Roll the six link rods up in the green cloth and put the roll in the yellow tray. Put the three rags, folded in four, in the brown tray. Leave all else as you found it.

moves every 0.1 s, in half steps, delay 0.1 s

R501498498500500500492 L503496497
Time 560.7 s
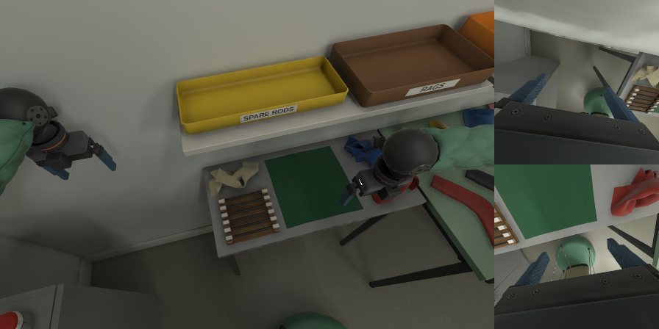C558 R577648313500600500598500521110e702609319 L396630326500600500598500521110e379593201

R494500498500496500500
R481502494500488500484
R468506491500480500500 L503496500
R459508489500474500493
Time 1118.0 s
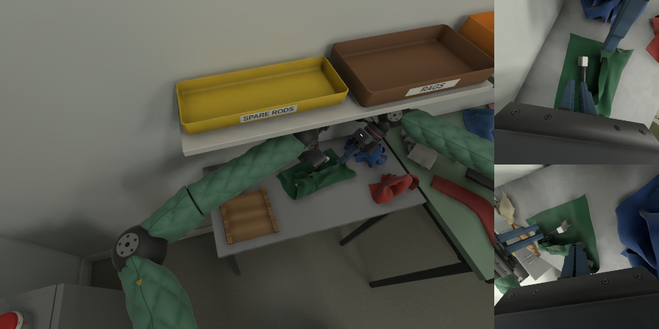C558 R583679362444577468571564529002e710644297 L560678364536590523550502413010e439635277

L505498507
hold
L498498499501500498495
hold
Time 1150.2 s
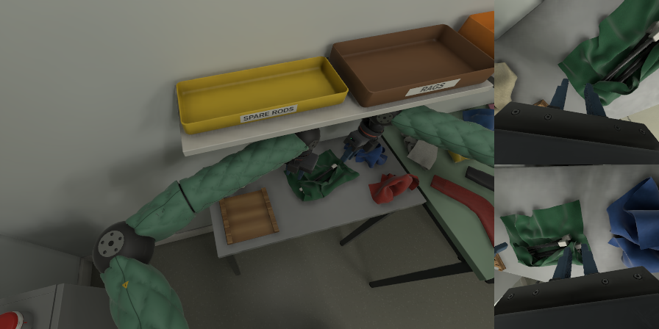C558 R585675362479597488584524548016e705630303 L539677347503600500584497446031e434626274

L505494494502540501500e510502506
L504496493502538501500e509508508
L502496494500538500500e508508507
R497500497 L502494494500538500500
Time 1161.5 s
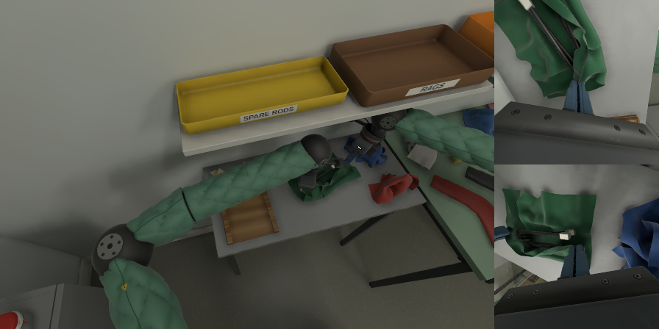C558 R586677359471594484562531572002e709634300 L546678339507599508485509402002e432627272

R505490488505472512500e503516497 L500488484507478495500
R504488490506472511500e501510498 L499488486507480495500
R504490490506472511500 L500490484505480497500
R504492490508470512500 L499492486505480497500
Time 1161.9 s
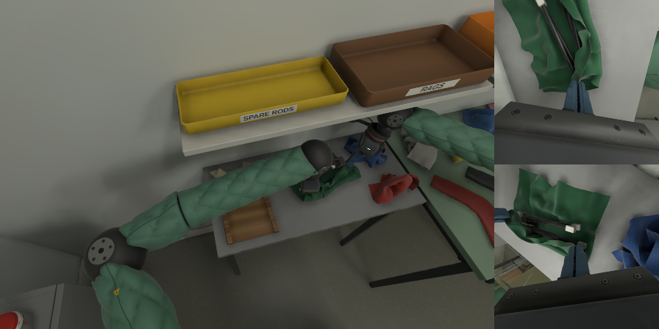C558 R587676357467592481545533583002e711635298 L546676337508599514499514401002e430627270

R502492489507470514500 L502490486505480497500
R502492489509470513500 L500492484505478497500
R502492489509470513500 L500494484504478498500
R503492487511470515500 L500492484506480500500
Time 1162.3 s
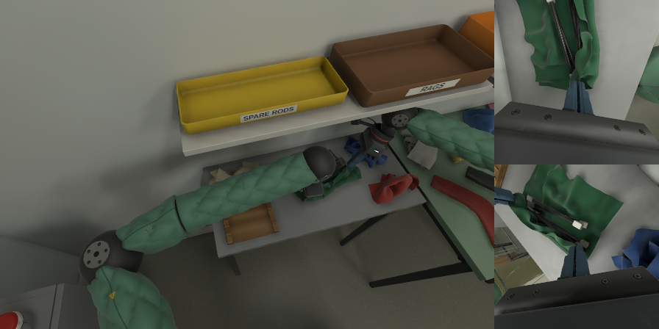C558 R588675355462590479521531593002e713638296 L546675333508598520516518403002e428627269

R505492488511470515500 L500492484507480498500
R505492488512470513500 L500492484507480498500
R502492489512470513500 L500494484504480498500
R502494489514470512500e503508497 L500494484504482498500
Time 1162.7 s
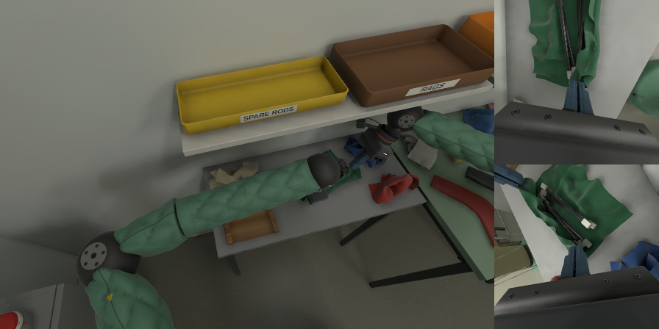C558 R589674353458588477497524597002e716640294 L546674331506597525530522407002e427626268

R503496487514470512500 L502494483506484500500
R503494487512470510500 L502494483506486500500
R503494487513470509500 L500496484506486500500
R503494487515470507500 L500496484507488501500
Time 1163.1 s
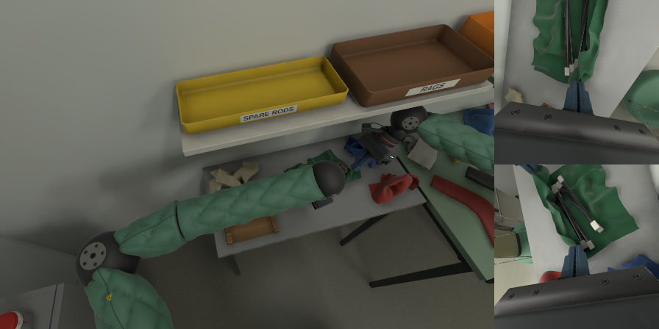C558 R590673350456586476474514596002e717641292 L547673328503596529541525412002e427626268

R503496487513470506500 L500496484507492501500
R505498488515470505500 L502496483507494504500
R505500485516468503500 L502500483507494504500
R505500485516468503500 L504500483509494505500
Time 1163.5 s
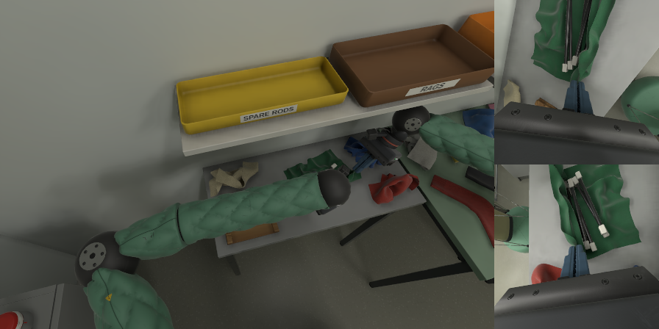C558 R590673348457587475456504590002e718642292 L547673325500594533546529416002e427626268

R505500485516466503500e493504505 L503500481509494505500
R506500484519464503500e499498502 L503500481509494508500
R506500484519466503500 L503502481511496509500
R505500485519466503500 L504504483511496509500
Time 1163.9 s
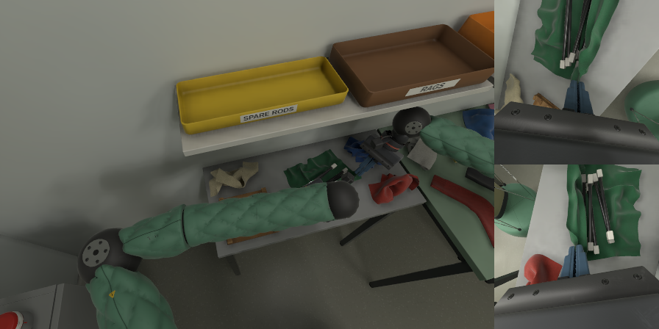C558 R592674346461589476435492576002e719642291 L548674322495592539548537420002e429624270

R503502484517468502500 L504502483509496508500
R503502484517468502500 L504502483509496508500
R505502485516470503500 L504504483511496509500
R505500488514474502500 L503504487509496508500e518494513
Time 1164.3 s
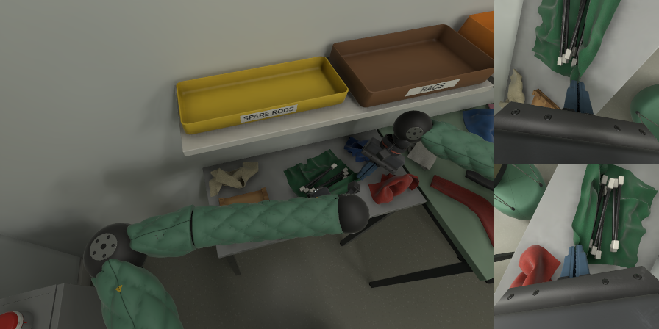C558 R593675343465591479418481555002e720643290 L549675318487588546548546425002e433623273

R504500490513478500500 L503502487508498507500
R501500490510480501500 L502500489506498505500
R502500491507484501500 L502500491505498504500
R500498494504492501500
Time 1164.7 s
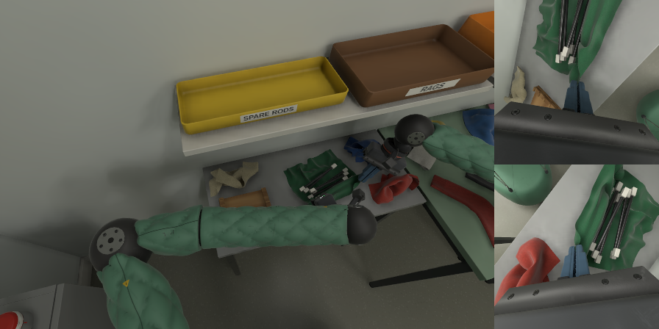C558 R594676341467592481411476540002e720643290 L550676316482585550547552429002e436621275

hold
hold
R500498497
hold
hold
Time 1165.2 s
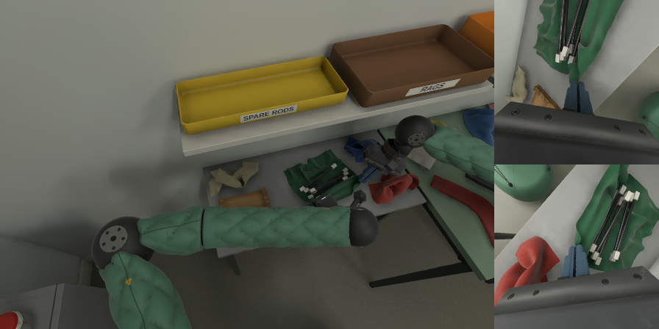C558 R594676341467593481411476537002e721643289 L550676316481584550547553429002e436621275

R498498493505494497500 L497500492504502501500
R498502487510488495500 L495502488506504502500
R499504483512484495500 L493504483507508504500
R500506482515482495500 L493506483509510502500
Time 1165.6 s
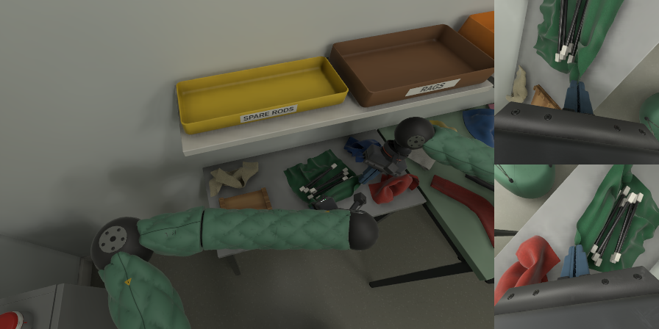C558 R594676340469594483409476533002e720643289 L550677315481583552545555429002e435622274

R500508479517480493500e497494503 L492506482510510504500
R498508477518478492500 L492508482510510504500
R498506477517478493500 L492508482510510504500
R497508479515480492500 L490508484510508504500
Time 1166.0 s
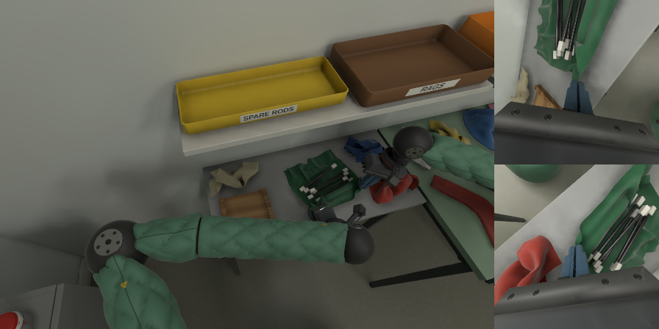C558 R594679335477597491404478515002e721642289 L548679311484578560538561430002e432622272

R497506479512480492500 L488506487509508502500
R496506480509482492500 L488506490507508504500
R496504480507484492500 L488504492506508505500
R493504481504486490500 L487504494505506504500
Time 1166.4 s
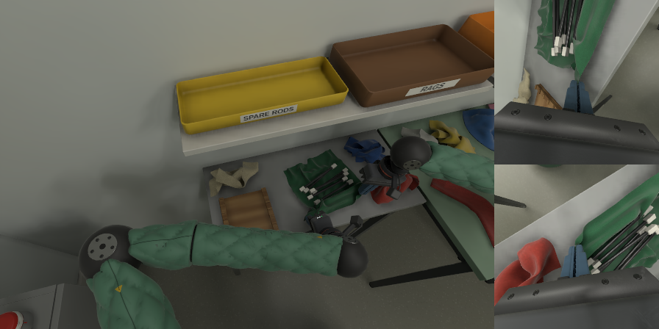C558 R594681331482598496402482500002e720642290 L546680309485574566532566432002e430622270

R493504481504486490500 L485504495505506504500
R490504481504486490500 L484504497506506505500
R489502480504486490500 L484502497505506507500
R489502480504486490500 L483502496503506508500
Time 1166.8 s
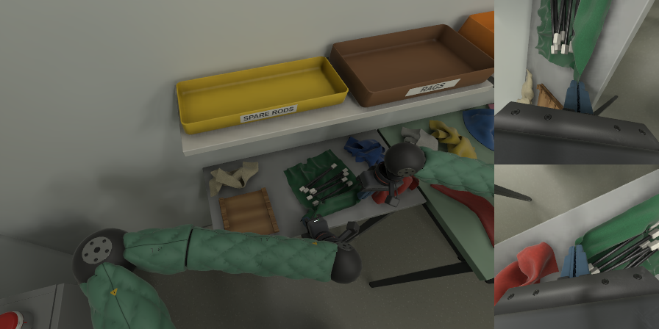C558 R592682328490599497401489490002e717641293 L543682309486571569526570433002e427622268

R489502482504488490500 L483502496502506507500
R489502482504490490500 L485502495503504505500
R487502484502490491500 L485502495503504505500
R491502487502492494500 L485502495503504505500e491494492
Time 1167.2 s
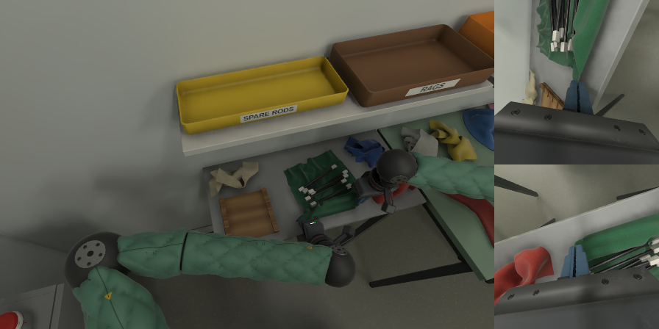C558 R590683324497600499402497481002e713641296 L540683308485569571521572434002e425622266

R491502489501494496500 L486502498502502504500
R492504491501496496500 L489502498
R494506492500496497500 L490502496
R495506493 L490500496
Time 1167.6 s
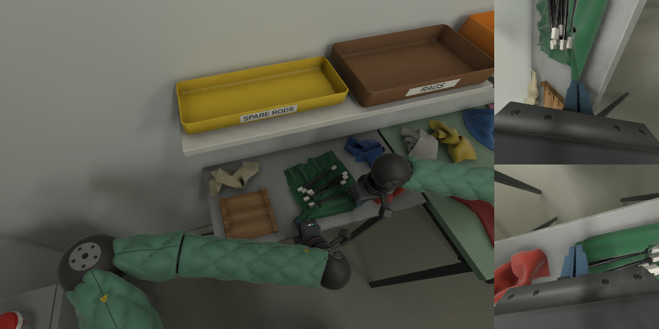C558 R589684323500600500403500477002e711641298 L538684308484568572518573434002e423621265

R495506493500498500500 L490500496
R495506496 L490500496
R495506496 L491500498
L494500498
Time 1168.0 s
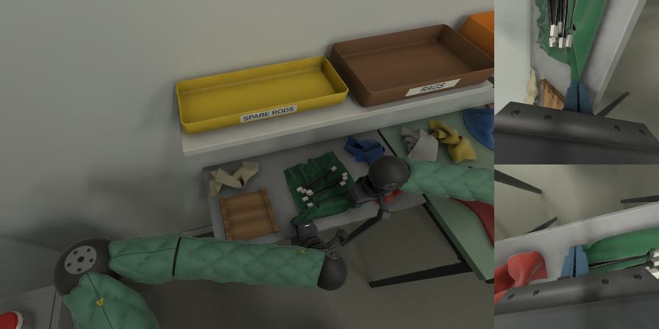C558 R588685322500600500403500476002e710642298 L536684308484568571518573434002e422621263

L497498497
R500500497
hold
hold
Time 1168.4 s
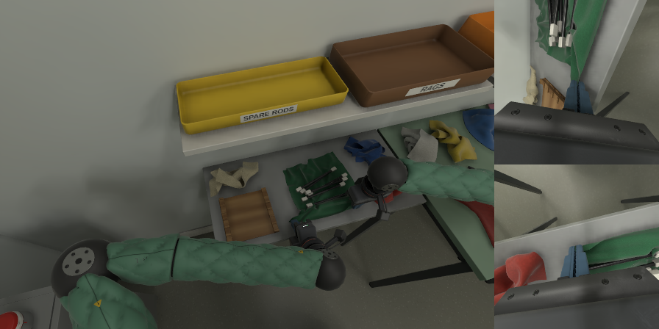C558 R588685322500600500403500476002e710642298 L535685308484568571518573434002e421621263

R500498497 L497498497
R501498498 L495498496
R503498497 L494498495
R503498497 L494498495
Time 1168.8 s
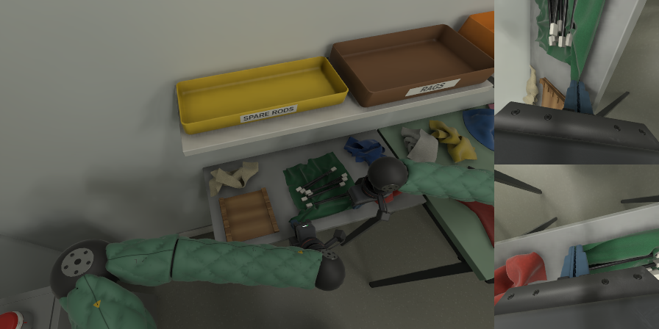C558 R588686322500600500403500476002e711642297 L535685308484568572518573434002e421621263

R503498497 L494498495
R503498497 L494498495500500500495
hold
hold
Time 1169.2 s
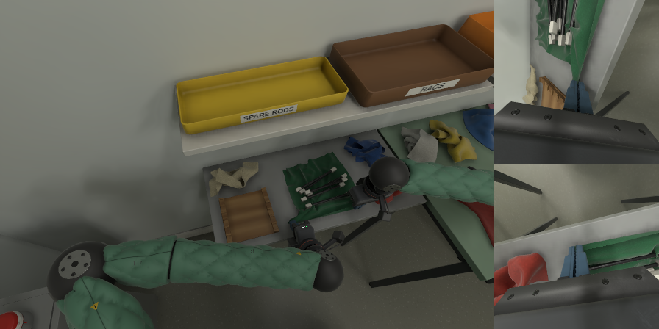C558 R589686321500600500403500476002e711642297 L534685307485568571518573434001e420621262

hold
hold
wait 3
R498500499 L500498497
R497502497 L501498498
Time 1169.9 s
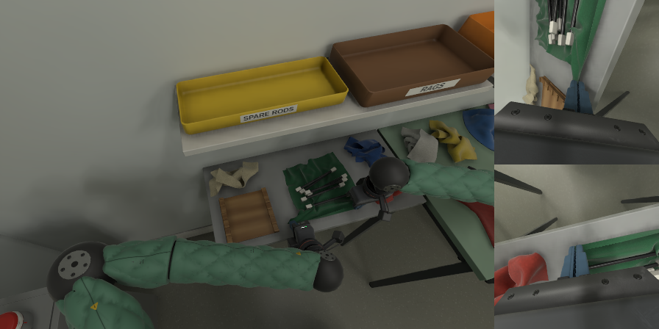C558 R589686321500600500403500476002e711642297 L534685307484568571518573434001e420621262

R497504497
R497504497500500500510 L501498498500500500510
R501502498500500500508 L501498498500500500508
R506502500500500500514
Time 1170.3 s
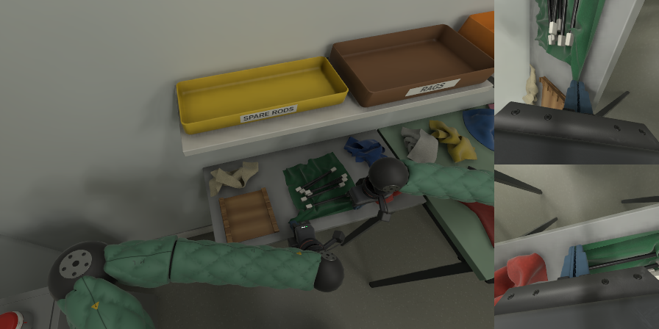C558 R588686321500600500403500476002e711642297 L534685307484568572518573434003e421621262

R508502499
R508502499500500500521 L500502494500500500503
R507502501
R506500500500500500518
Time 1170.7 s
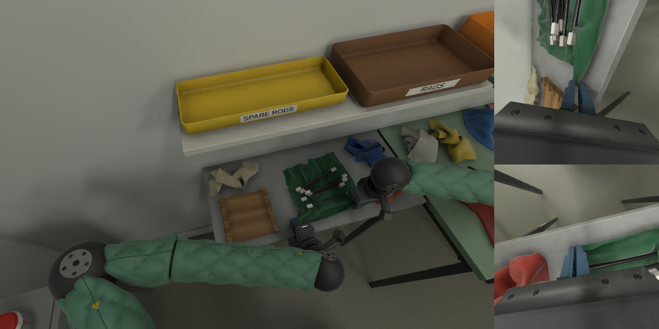C558 R590686322500600499403500476022e713642296 L534684308484567572517574435009e421621263

R506498500 L502504489
R506498500501500498507 L503502481496500499500
R508498499 L504500474
R507496498 L505500470494500498500
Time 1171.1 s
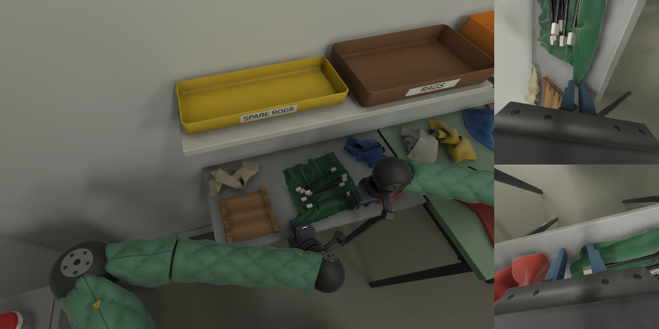C558 R591686322500600500403500476038e714642295 L535684306484567572517574435010e421621263

R504490501500504500500 L504496471494500498500
R499482502500508500500 L503492479491500498500
R495470503500514500500 L496484489490500496500e491488489
R493462505500518500500e489484509 L493474496485498495500e483480483
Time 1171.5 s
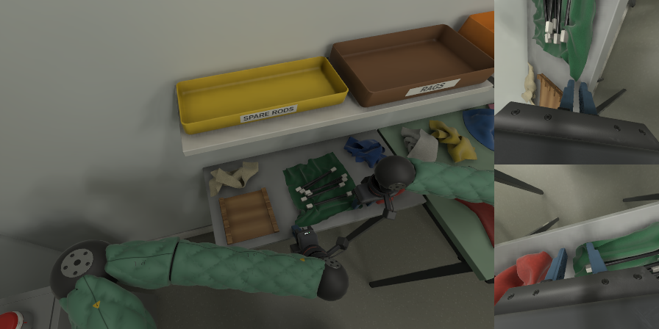C558 R592684323500600500402500480038e714641295 L535683302485571569518570431011e420620262

R495464506500522500500 L487464500480496493500e477476478
R495470506501524498500 L484458500474494491500e475474473
R492482506501526498500 L486460501474494491500
R491488508500526500497 L487468502475496489500
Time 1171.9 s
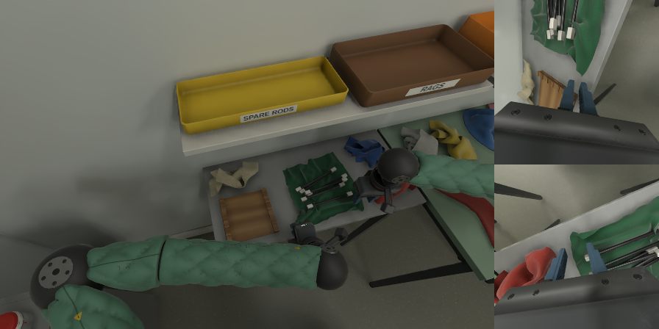C558 R591678324500600500400500496038e712638297 L533676302487581557524558422011e416614257

R488492511500526500500 L488476505478498492500
R485492511500528500500 L491484508481498491503
R481492510500532500500 L492488509484498491500
R481492510500536500500 L491492511484498491500
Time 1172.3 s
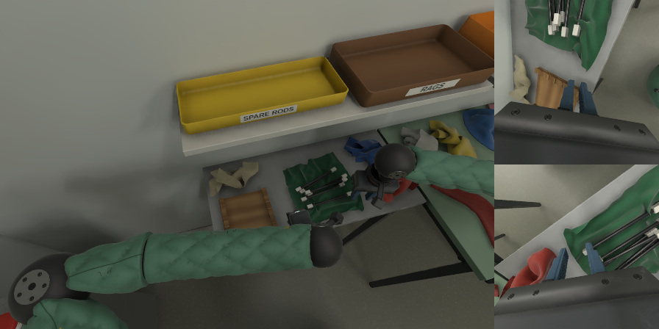C558 R589677327500600500401500516035e709638299 L531672303491590543529544415014e413613254

R480492511500536500500 L492490512484498491500
R477492514500538500497 L491490513482498490500
R475494513500538500500 L493492515485498490500
R474494515501538498495 L493490515485498490503
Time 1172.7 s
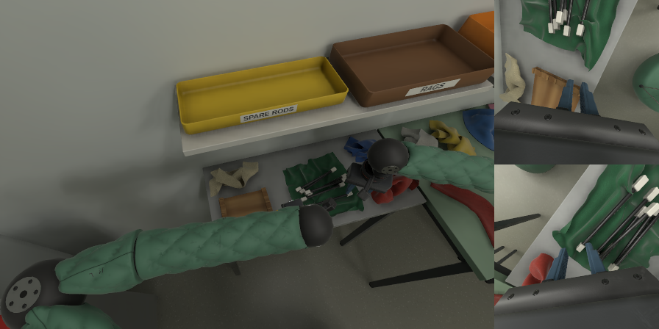C558 R584676330500600499409500542034e705638302 L529671306497595532532531411014e411614252

R474494515501538498500e473498519 L493492515487498491500
R474494515502538501500 L493492515487498491500e495508496
R474494515502540501500 L494492516488498490500e495508496
R474494515500538500500 L494490516488498490500
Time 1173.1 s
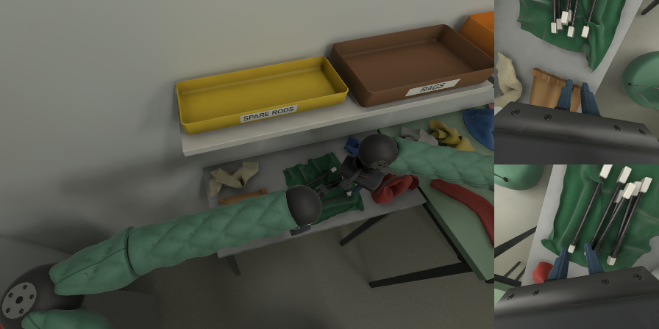C558 R579675333500600500424500565030e700638305 L528670310503597522535520409017e410615250

R473494513500536500500 L494494513488498492500
R474494515500536500496 L494496513490498494504
R475494513500534500500 L497496513492498493500
R478496513500534500495 L496494510492498493505
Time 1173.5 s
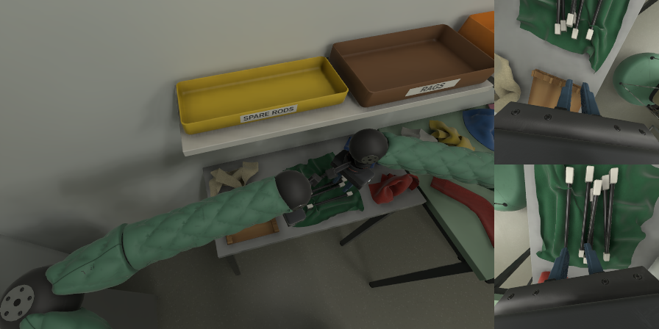C558 R574675337500600500444500583030e694638308 L527669313509599514537510408019e409617250

R480496511502530501500 L496494507494500495500
R479496509502528501500 L498494506495500496500
R482494508500524500500
R485496508500522500497
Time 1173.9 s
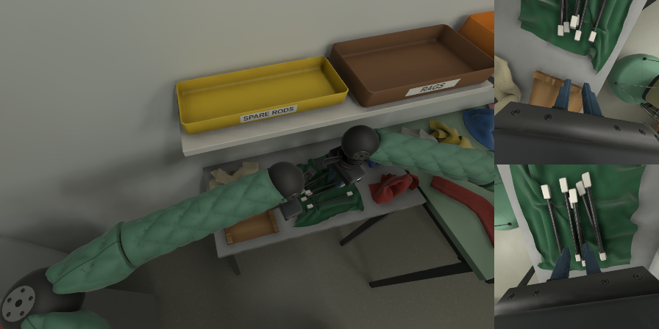C558 R569674339499600500464500593025e690638310 L526668315512599510538505408022e409617250

R488496505500518500500
R492496503500514500500
R496496502501508498500
hold
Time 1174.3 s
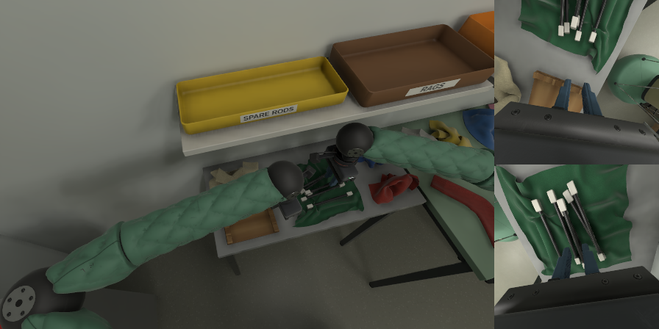C558 R567674341500600500475500597022e688638311 L526668315512599510538505408022e409617250

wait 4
L501498498
R501498498
hold
hold
hold
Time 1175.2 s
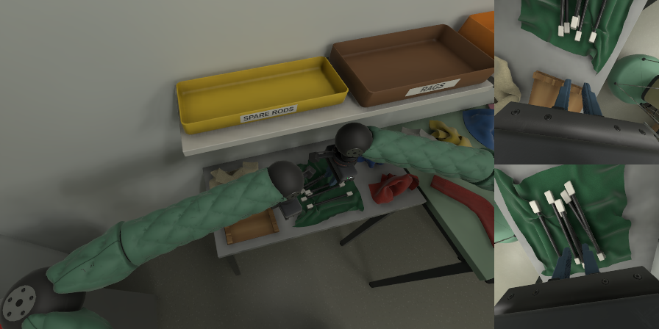C558 R567674341500600500475500597022e688638311 L526668315512599510538505408022e409618250

L500498494507498504503
L496500489516498506504
L495502485523498507500
L493502483528498508500
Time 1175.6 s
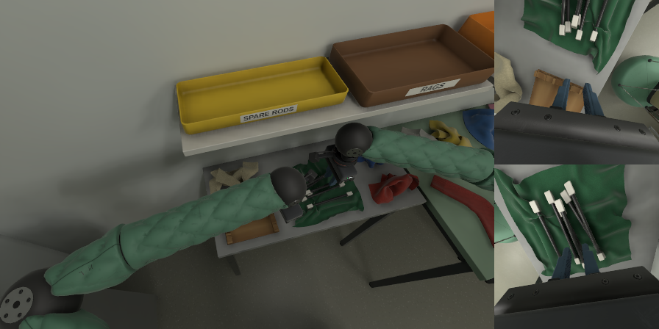C558 R567674341500600500475500597022e688638311 L526669313509598520539515409026e408617248

L490502484531496511500
L492504482532496512504e491496489
L490504481532496512500
L491502479532496512500
